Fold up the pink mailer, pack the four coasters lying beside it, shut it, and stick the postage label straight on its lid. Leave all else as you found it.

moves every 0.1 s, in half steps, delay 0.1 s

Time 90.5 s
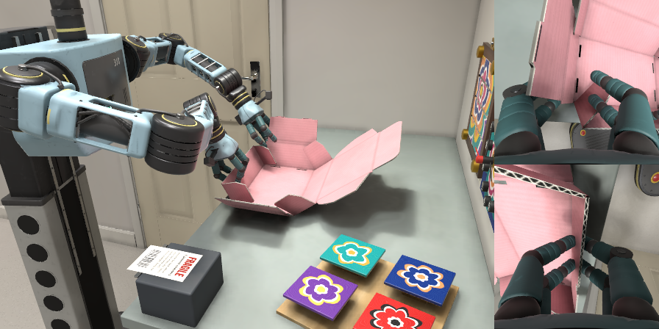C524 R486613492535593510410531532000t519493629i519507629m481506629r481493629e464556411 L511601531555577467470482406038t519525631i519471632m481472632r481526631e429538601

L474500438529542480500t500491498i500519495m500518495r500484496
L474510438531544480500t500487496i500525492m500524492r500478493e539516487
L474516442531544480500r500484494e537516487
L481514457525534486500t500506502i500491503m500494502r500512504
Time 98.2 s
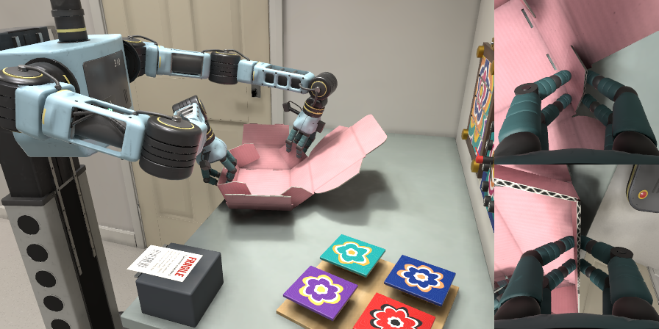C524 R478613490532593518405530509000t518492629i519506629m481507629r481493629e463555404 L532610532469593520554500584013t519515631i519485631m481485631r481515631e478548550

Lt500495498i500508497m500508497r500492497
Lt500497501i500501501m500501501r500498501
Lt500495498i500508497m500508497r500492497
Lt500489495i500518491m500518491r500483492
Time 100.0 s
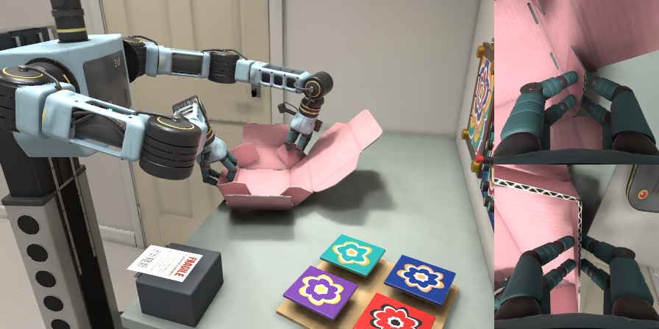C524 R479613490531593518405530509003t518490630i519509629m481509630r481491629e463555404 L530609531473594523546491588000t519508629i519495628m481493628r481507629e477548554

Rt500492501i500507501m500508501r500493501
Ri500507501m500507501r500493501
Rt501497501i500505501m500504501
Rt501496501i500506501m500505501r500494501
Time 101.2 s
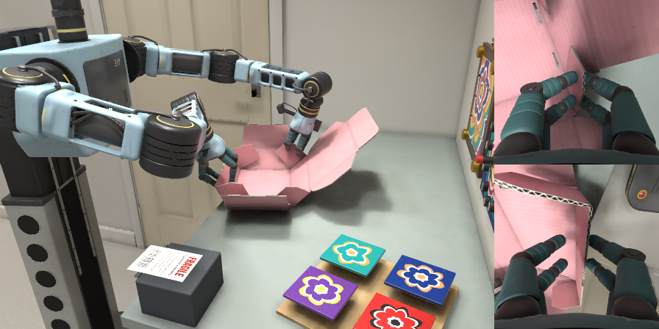C524 R477609489532593518405530509027t519479631i519521631m481521631r481479631e463553403 L530609531474594524544490589000t519508628i519495628m481493628r481507629e477548554

R489426455504518506500
R500432436505532512500t500497500i500503500m500503500r500497500e490468447
R510438414507548521500t500498500e481474432
R515442401508558525500t500498500i500503500m500503500r500497500
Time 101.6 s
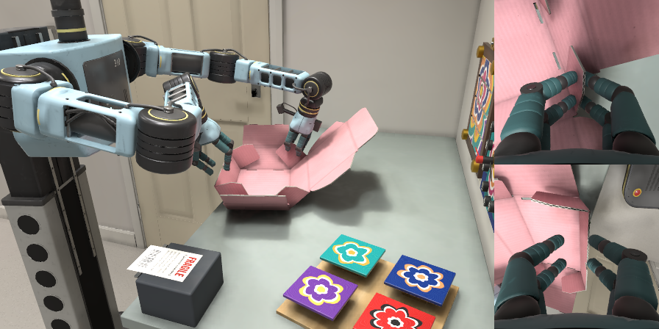C524 R476597482530594517405528517031t519477631i519523631m481523631r481477631e463548397 L530609531474594524544490589000t519508628i519495628m481493628r481507629e477548554

R519446395510564527500
R519448393510564527500t500497500i500503500m500503500r500497500
R522450391508566525500t500498500m500502500
R524456391506566524500t500497500i500503500m500503500r500497500
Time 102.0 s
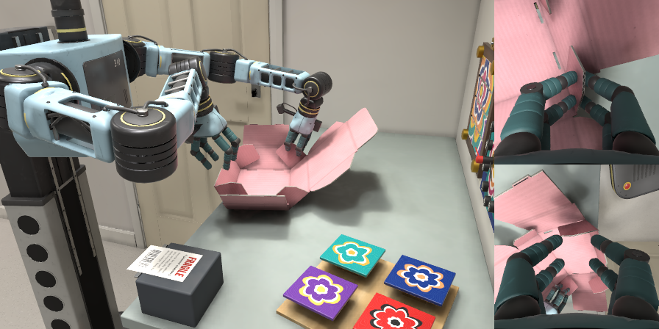C524 R479588466522597513414513549036t519474631i519526631m481526631r481474631e457545383 L530609531474594524544489589000t519508628i519495628m481493628r481507629e477548554

R527466394502568522500
R531478396499570520500t500496500i500504500m500504500r500496500
R537492396495574518500
R541502399491574515500t500495500i500505500m500505500r500495500
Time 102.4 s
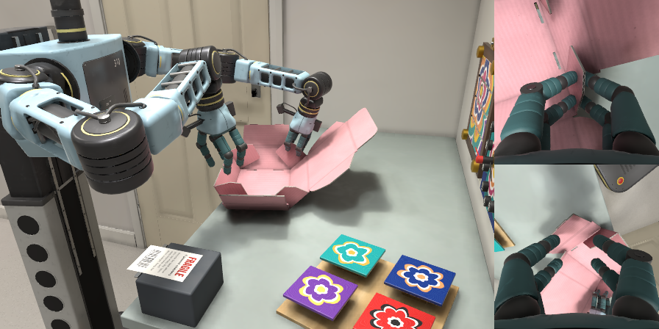C524 R483582448513599510438501579042t519471631i519529631m481529631r481471631e450543373 L530609531474594524544489589000t519508628i519495628m481493628r481507629e477548554

R543512401487574515500
R543516401485574513500t500496500i500505500m500505500r500495500
R545518401483576513500t500497500
R543518407483572511500 Li500524485r500472480
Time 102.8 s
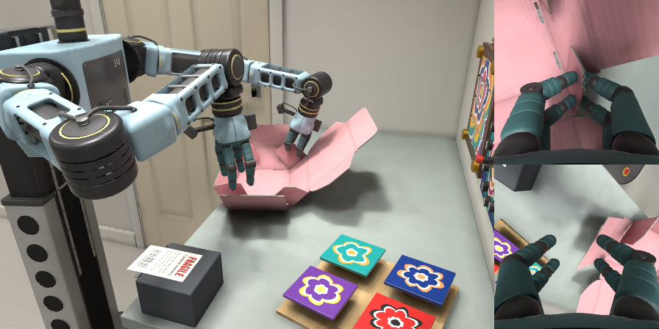C524 R490583431506600500476502597052t519466631i519534631m481533631r481467631e446543368 L530609531474594524544489589000t519508628i519495628m481493628r481507629e477548554

R529512434487550507500
R515506463492528503500
hold
hold
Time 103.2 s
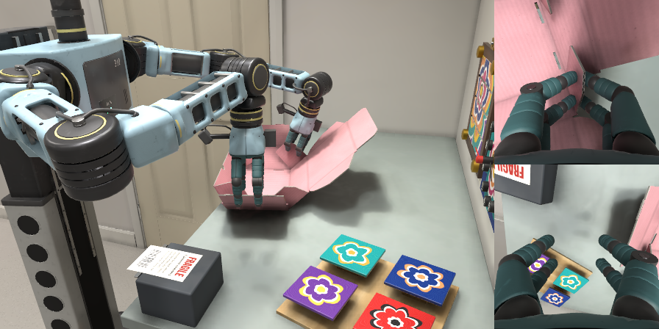C524 R496586419499600492508508599056t519464631i519536631m481536631r481464631e445543368 L530609531474594524544489589000t519508628i519495628m481493628r481507629e477548555

R498500502500500500500
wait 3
R498498502 L496498502
hold
R498498502
L498500502
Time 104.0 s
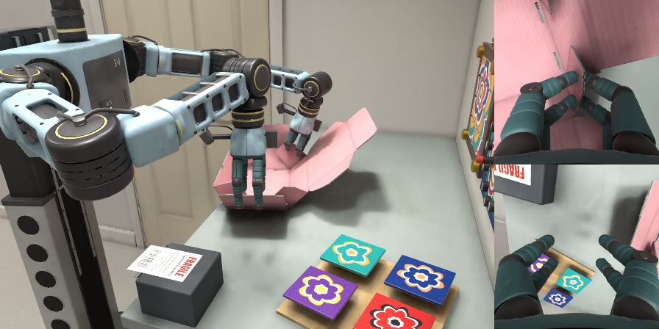C524 R496586418499600491510509599056t519464631i519536631m481536631r481464631e445543368 L529609531474594524544489589000t519508628i519495628m481493628r481507629e477548555

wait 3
Rt500498500i500502500m500502500r500498500
Rt500491502i500509502m500509502r500491502
Rt500482502i500520502m500520502r500480502
Rt500475500i500525500m500526500r500474500
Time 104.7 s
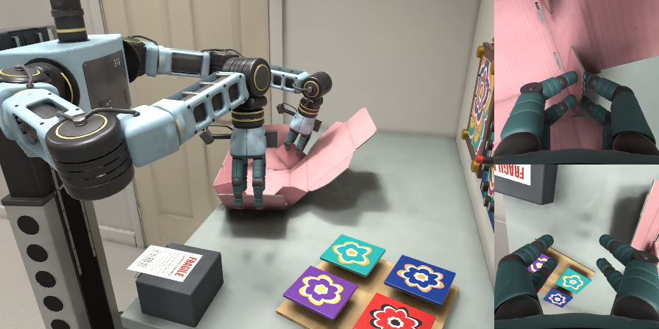C524 R496586419499600491509509599061t519461632i519538631m481538632r481462631e445543368 L530609531474594524544489589000t519508628i519495628m481493628r481507629e477548555

Rt500481498i500522498m500522498r500478498
Rt500487498i500514498r500486498
hold
hold
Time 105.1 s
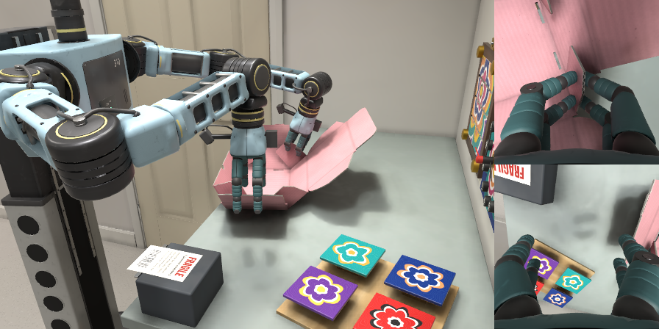C524 R496586419499600491509509599111t519436632i519563631m481563632r481437632e445543368 L530609531474594524544489589000t519508628i519495628m481493628r481507629e477548555

hold
R479512511500504500500t500501500i500499500m500499500r500501500
R465528518502508500500t500503500i500497500r500503500
R467548518t500505502i500492503m500492503r500508503
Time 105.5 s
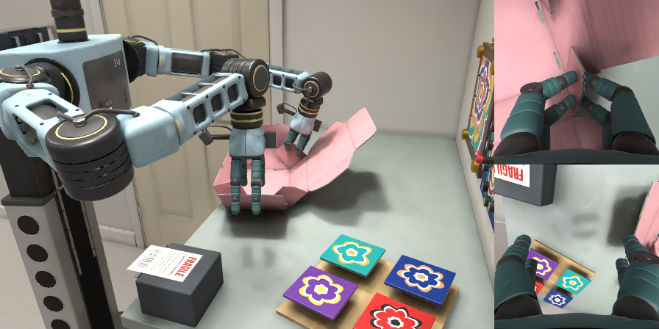C524 R495587419499600491510509599112t519434631i519566631m481565631r481434631e445543368 L530609531474594524544489589000t519508628i519495628m481493628r481507629e477548555

R479560515t500504500i500495500m500496500r500504500
R491566511t500501500i500497501m500497501r500502501
R497564516t500505501i500491502m500491502r500509502
R502546528504500498500t500503499i500498499m500498499r500502499e509516513
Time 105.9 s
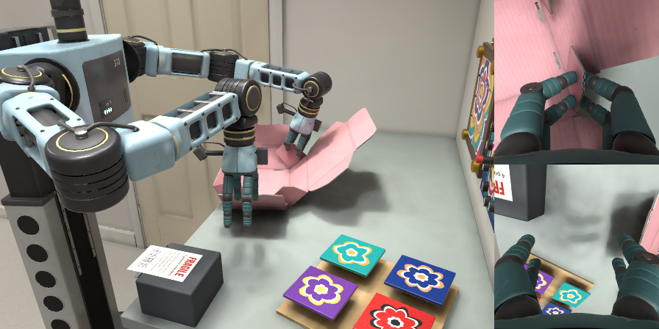C524 R492597422498600492513508599105t519438632i519560632m481560632r481439632e444547367 L530609531474594524544489589000t519508628i519495628m481493628r481507629e477548555

R503526542508500499500t500502499r500500498e517510519
R505504550512500497500t500501499i500501498m500501498r500498498
R504488552516500497500t500503499i500498499m500498499r500501499
R504478552520500495500t500504500i500496500m500497500r500504500
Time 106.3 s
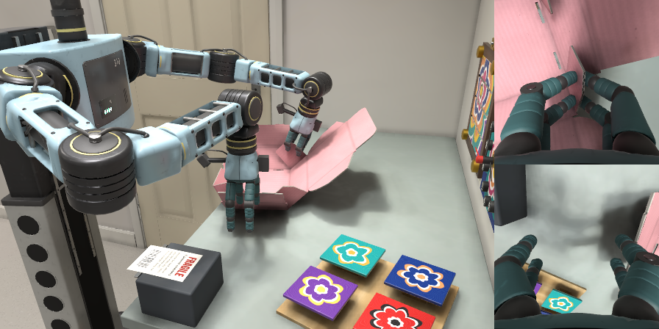C524 R493601429499600496513504599099t519442631i519557631m481557632r481442632e446549370 L530609531474594524544489589000t519508628i519495628m481493628r481507629e477548555

R507474551522500496500t500504500i500496500m500496500
R505474550522500498500t500505500i500496500m500496500r500504500
R505474548522500498500i500496500r500504500 L496498502500500498500
R503482540518500497500m500497500 L488498501501494488500i500523486m500527482
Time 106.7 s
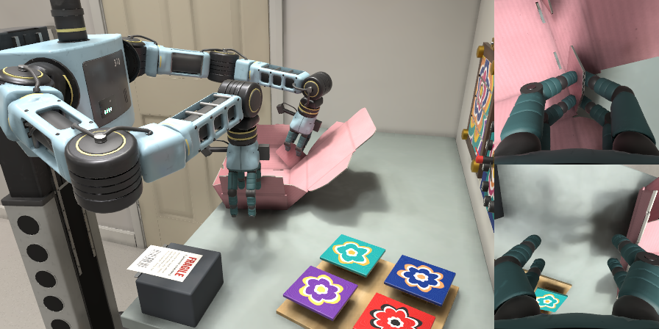C524 R494597437501600508513492599089t519448631i519552631m481552632r481446632e447549371 L530609531474594524544489589000t519508628i519495628m481493628r481507629e477548555

R502490530514500497500t500502500i500497500 L478496500500488476500
R500496522512500499500t500508501i500489501m500489501r500511501 L470496498498480466500
R501498518510500499500t500512500i500483500m500483500r500517500 L466498498499478464500
R501500518510500499500t500514500i500479499m500479499r500521500 L468500496497474464500
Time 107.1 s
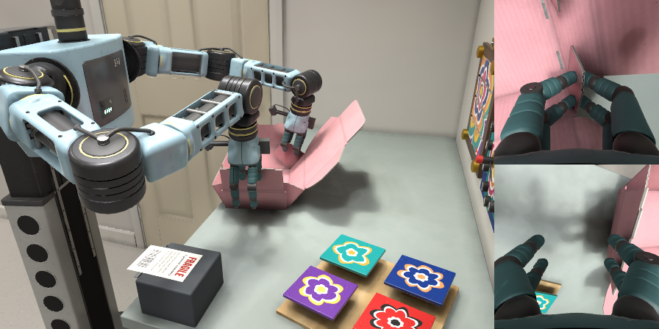C524 R495595443502599517513483598076t519454632i519545632m481546632r481453632e448550372 L527609531486596522536484592000t519508628i519494628m481493628r481507629e474548562

R501500516508500499500t500496499i500506499m500507499r500496499 L470502494494474466500
R501500518508500499500m500515498 L470504494490478465500
R501500518508500499500i500513499m500519498r500488499 L470506496484482465500
R501500518510500499500m500513498 L472508500482488465500
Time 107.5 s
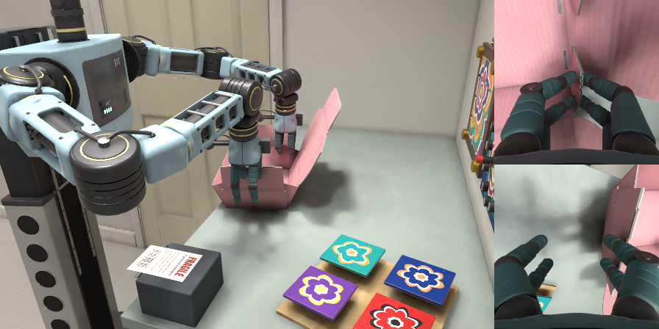C524 R495595446502598522513478597074t519454631i519544631m481545631r481456632e448551373 L523609530503598519519481596000t519508628i519494628m481493628r481507628e468548573

R501500518510500499500t499500500i500501500m500507499r500499500 L472510502478492464500
R501500516508500499500t500501500 L474512502478498464500
R501502518510500499500t500503500i500498500m500496501r500502500 L474512504478502466500t500485492i500524485m500528481
R502504530516500497500t500505500i500492500m500491501r500507500 L482508503484502477500
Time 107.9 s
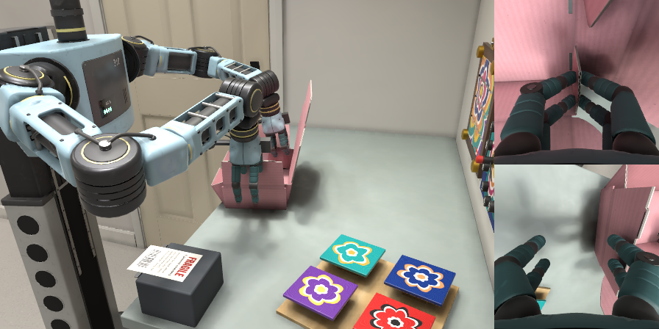C524 R495595449503596527513473595078t518453631i519547631m481553630r481453631e448552373 L519611530524597508511489599000t519507628i519494629m481493629r481506628e459549583

R503508540522500496500t500510500i500484500m500482501r500515500 L488506501491502487500
R505512550526500496500t500516499i500476497m500475499r500523498
R507512549528500496500t500514498i500480495m500478498r500521497
R503508536t500494498i500510498m500507498r500491498
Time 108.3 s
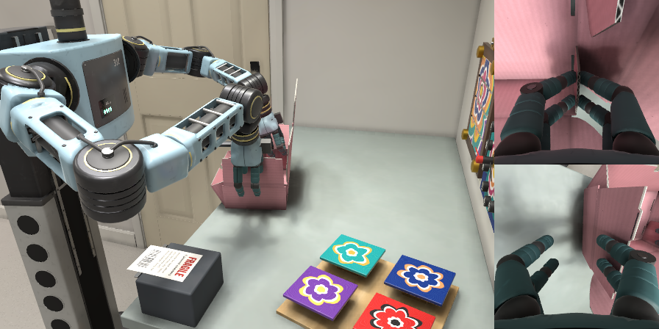C524 R496597456505592539512461591047t519466630i519529630m481533631r481470631e448555374 L517611530532595502511494599000t519507628i519494629m481493629r481506628e453548588

R501504518512502497500m500516498
Rm500520498
Rm500514497
R498498500500500500500m500510498
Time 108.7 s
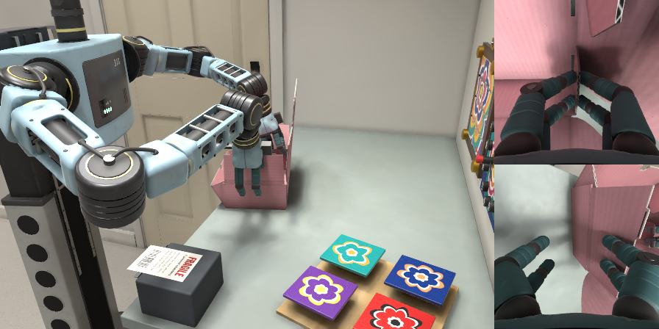C524 R497598460506589545512455588067t519458629i519541629m481543629r481459629e447558375 L517611530532595502511494599000t519507628i519494629m481493629r481506628e453548589

hold
L500500500
Rm500502500
Rm500501501
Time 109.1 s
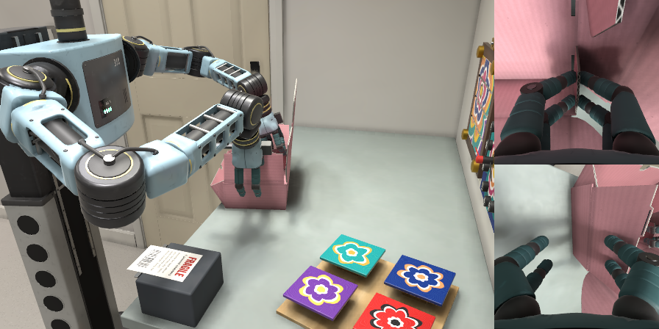C524 R497598460506589545512455588069t519457629i519543629m481548627r481457629e447558375 L517611530532595502511494599000t519507628i519494629m481493629r481506628e453548589

R498502506t500502500i500497500m500493501r500503500 L500502500m500529480r500474482
R499504518502500500500t500505500i500492500m500486500r500508500 L498504500498502498500
R498508528504500498500t500510499i500485499m500481499r500515499 L496506500
R500508534t500514498i500479496m500477496r500521496 L494506500498502496500
R497508536504502498500t500509498i500485497m500485497r500515497 L494508500498502496500
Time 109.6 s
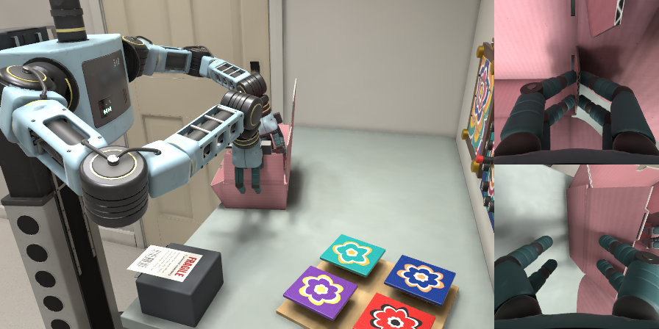C524 R497598463506589546512454588052t519465628i519533628m481533627r481467629e448558376 L517612530533594501512495599000t519507628i519494629m481493629r481506628e452548589

R499508538t500507498i500488496m500488496r500512496 L494508498498504496500
R499510536t500501498i500498498m500498498r500502498 L494508498
R501514536496500502500t500502498i500498498m500498498r500503498 L496508498498502498500
R502518534490500501500t500502497i500500498m500499498r500502497
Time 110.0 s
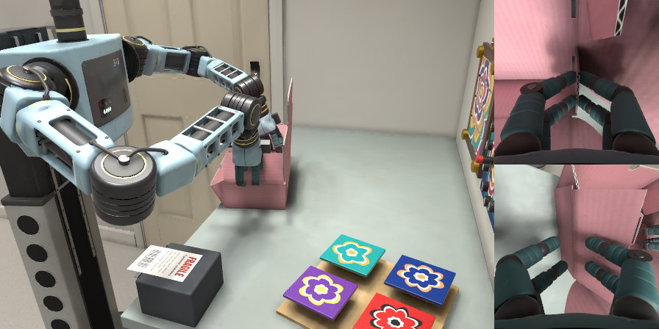C524 R497600469507588547513452587030t519473626i519518624m481519623r481480625e450560380 L516612530535593500513495599000t519507628i519494629m481494628r481506628e451548590

R504522534484500503500i500500498m500499498r500503497
R504524532478500502500t500501498
R504528528472500504500t500500497i500503498m500502497r500499496 L498506500t500486493i500525484
R502526522472500504500t500488496i500523497m500519498r500481497 Lt500488495i500522487m500526482r500476485
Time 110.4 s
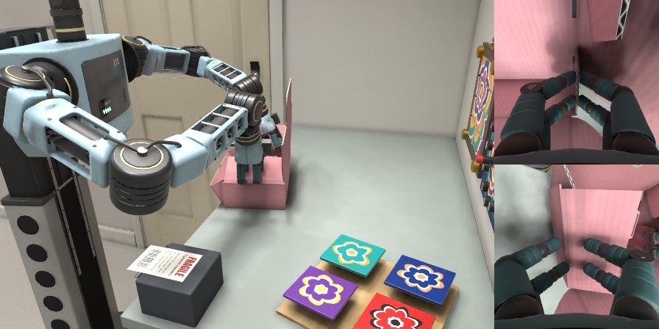C524 R498603474505592539513461591025t519475623i519515620m481516620r481483622e454560386 L516612530536593499513496599000t519507628i519494629m481494628r481506628e451548590

Rt500487498i500529499m500526500r500479499 Lt500489496i500520489m500524484r500478487
Rt500489500i500531500m500531501r500482500 L498504498t500495498i500511495m500513493r500488494
Ri500524500m500527501 Lt500500499i500501500m500501500r500499500
Ri500517499m500521500r500497500 Lt500502500i500499500m500498500r500502500
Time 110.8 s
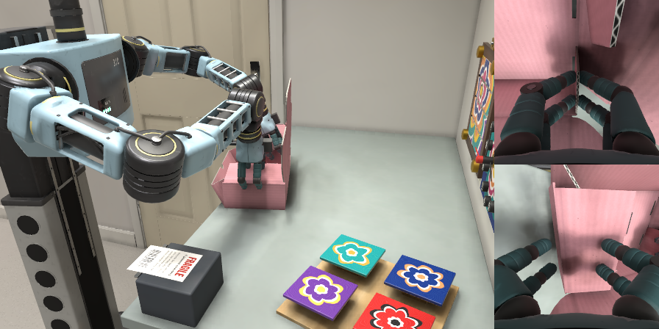C524 R498605476504595530514470594058t519462620i519536618m481536618r481464620e458558393 L516612530536593499513496599000t519508628i519493629m481493629r481507628e451548590

Ri500517500m500518500 L500502500i500498500
Li500499499
Rm500516499
L498498500t500503499i500497499m500497500r500501499
